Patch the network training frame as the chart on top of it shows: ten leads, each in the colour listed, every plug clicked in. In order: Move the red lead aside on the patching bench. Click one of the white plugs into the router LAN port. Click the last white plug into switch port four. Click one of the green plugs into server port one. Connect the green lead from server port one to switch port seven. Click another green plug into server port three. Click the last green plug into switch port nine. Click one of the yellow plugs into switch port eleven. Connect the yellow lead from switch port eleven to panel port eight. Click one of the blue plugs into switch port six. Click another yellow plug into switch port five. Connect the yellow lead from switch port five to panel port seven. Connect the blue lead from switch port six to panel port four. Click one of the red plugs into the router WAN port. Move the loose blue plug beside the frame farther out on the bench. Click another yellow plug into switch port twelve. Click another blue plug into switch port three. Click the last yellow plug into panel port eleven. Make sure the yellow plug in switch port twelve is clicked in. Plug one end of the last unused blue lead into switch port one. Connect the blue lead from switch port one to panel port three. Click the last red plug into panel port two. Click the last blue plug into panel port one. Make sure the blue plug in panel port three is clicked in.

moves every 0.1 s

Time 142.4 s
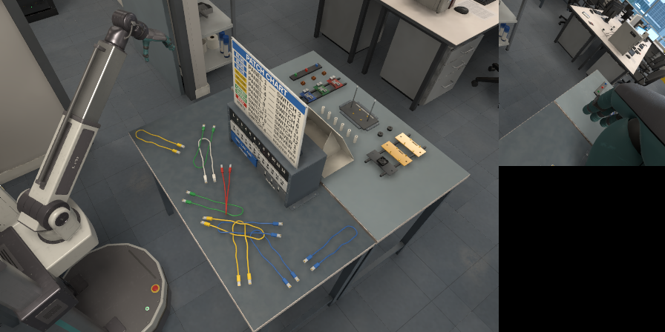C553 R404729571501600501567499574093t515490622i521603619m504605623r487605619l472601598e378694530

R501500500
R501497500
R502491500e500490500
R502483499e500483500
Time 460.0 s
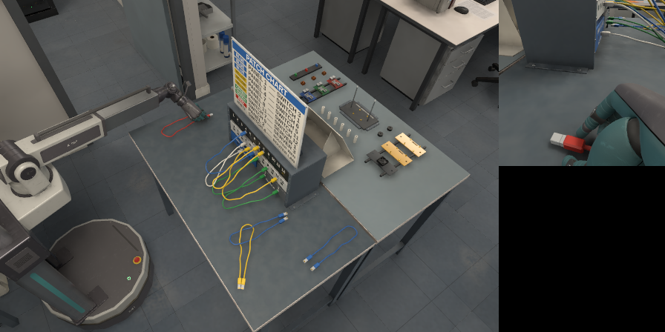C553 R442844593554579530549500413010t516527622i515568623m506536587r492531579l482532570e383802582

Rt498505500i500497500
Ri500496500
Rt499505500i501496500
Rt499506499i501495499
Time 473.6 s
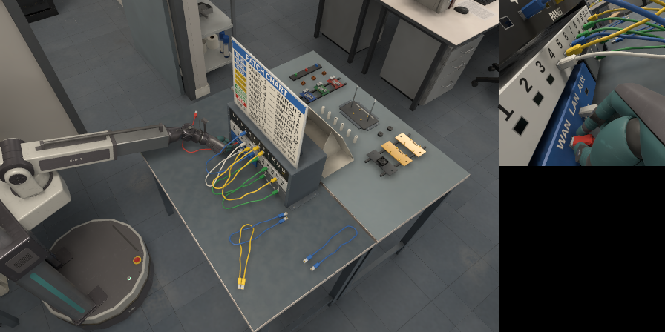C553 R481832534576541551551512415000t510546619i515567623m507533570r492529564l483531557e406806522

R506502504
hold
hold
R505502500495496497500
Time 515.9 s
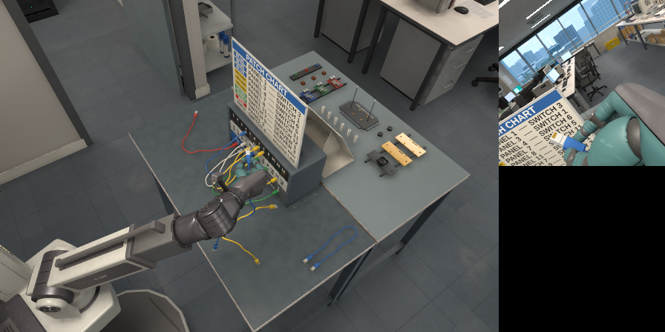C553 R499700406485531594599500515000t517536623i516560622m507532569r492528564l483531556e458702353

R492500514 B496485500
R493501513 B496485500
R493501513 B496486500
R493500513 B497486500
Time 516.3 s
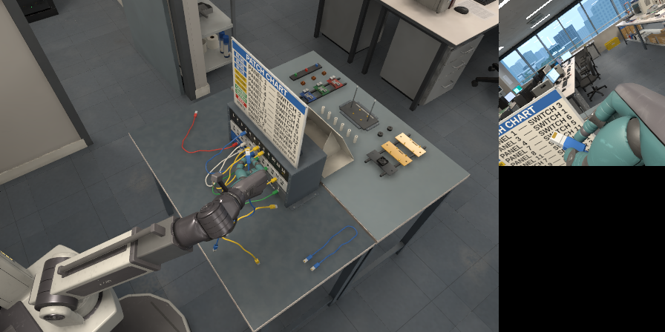C553 R499700406485531594599500515000t517536623i516560622m507532569r492528564l483531556e458703352

R493500513 B497486500
R494500512 B497487500
R493500511 B496487500
R493500512 B496487500
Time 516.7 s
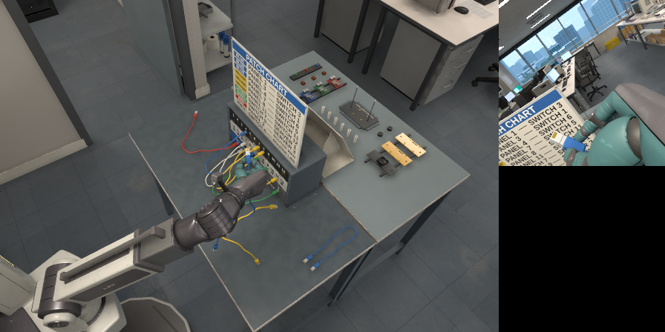C553 R499700406485531594599500516000t517536623i516560622m507532569r492528564l483531556e459703351

R494500511 B497488500
R495500511 B498488500
R495500512 B497489500
R495500510 B497489500
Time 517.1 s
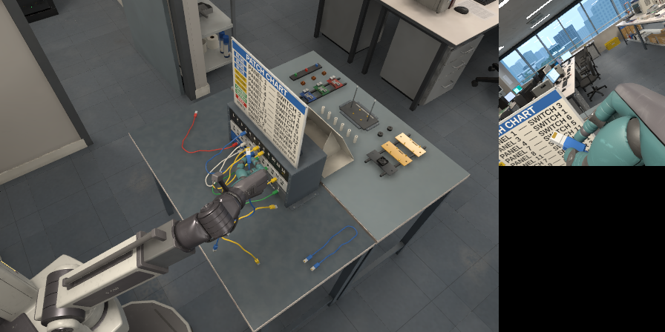C553 R499700406485531594599500516000t517536623i516560622m507532569r492528564l483531556e459703350

R494500509 B497489500
R496501509 B498490500
R496500509 B498491500
R496500509 B498491500
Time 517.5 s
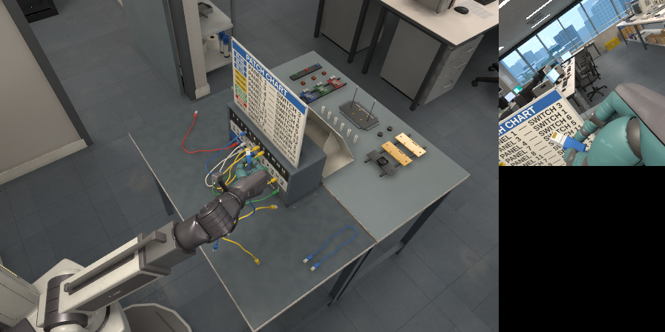C553 R499700406485531594599500516000t517536623i516560622m507532569r492528564l483531556e459703349

R496500508 B498492500
R497500508 B498492500
R496500508 B498492500
R497501506 B498493500
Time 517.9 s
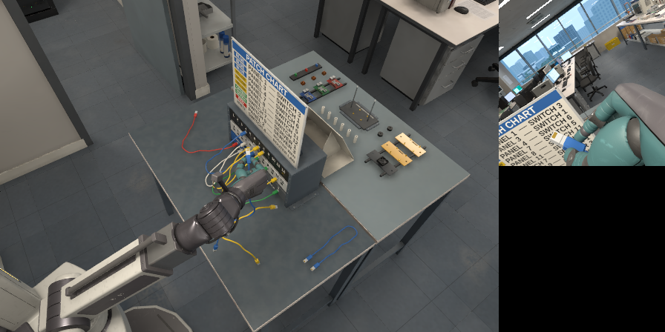C553 R499700405485531594599500516000t517536623i516560622m507532569r492528564l483531556e460703348

R498501506 B498494500
R498500506 B498494500
R498500505 B499495500
R498500504 B499496500
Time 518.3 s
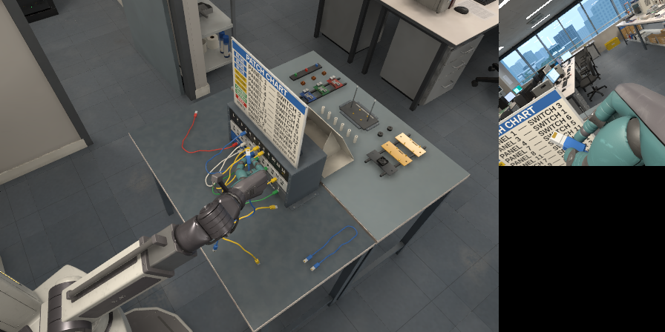C553 R499700405485531594599500516000t517536623i516560622m507532569r492528564l483531556e460703348

R499500505 B499496500
R499500504 B499496500
R500500503 B499497500
R500500503 B499498500
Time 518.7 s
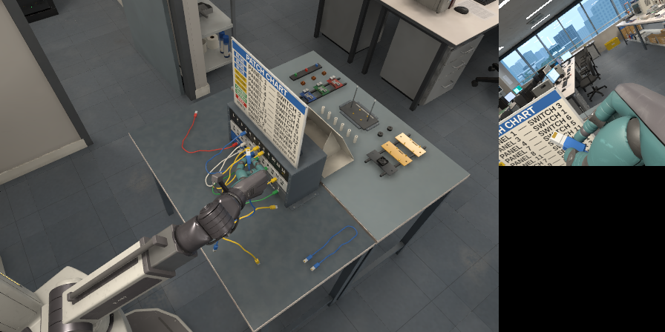C553 R499700405485531594599500516000t517536623i516560622m507532569r492528564l483531556e460703347

R499500503 B500498500
hold
hold
hold
hold
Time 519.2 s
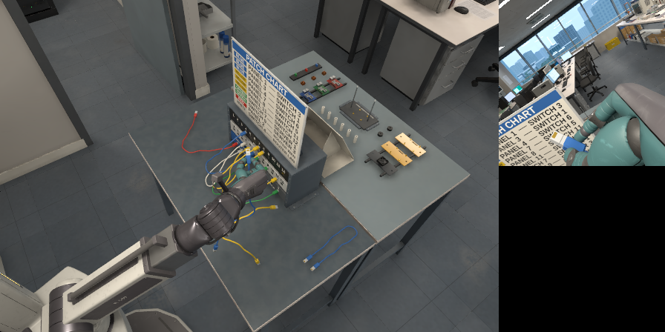C553 R499700405485531594599500516000t517536623i516560622m507532569r492528564l483531556e460703347

hold
hold
R509499494499493500500
R516497487498486499500
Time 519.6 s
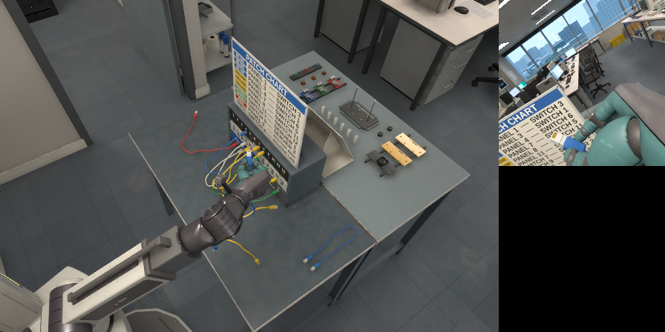C553 R501700404479532592597499522000t517536623i516560622m507532569r492528564l483531556e463703346

R523496480497482498500t500516494i502484495
R525495478496479498500t500514495i502486496
R526495477496477498500t501517493i503483494
R526495478496477498500t501520492i503480493
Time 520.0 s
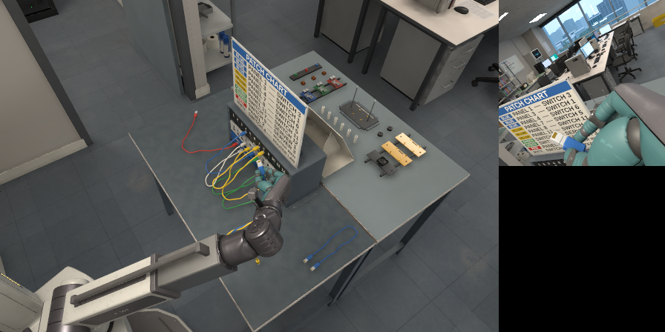C553 R510698393453538580586498552000t517536623i516559622m507532569r492528564l483531556e487697337

R525495478496478498500t502524490i504477491
R524495478496478498500t502527488i505474490
R522495481497480498500t503529486i506472488
R518496485498483499500t503530485i506470487
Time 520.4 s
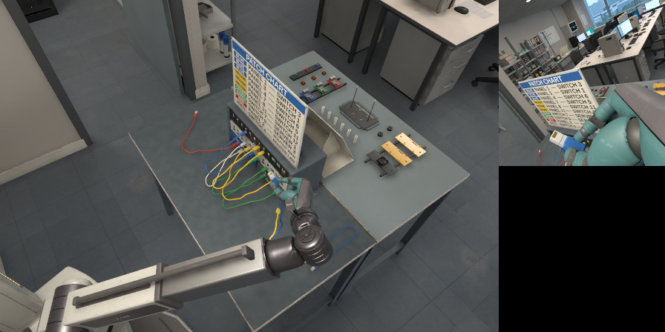C553 R519696383432543560566499575000t517537623i516559622m507532569r492528564l483531556e512691331

R510498492498490500500
hold
R500500501
hold
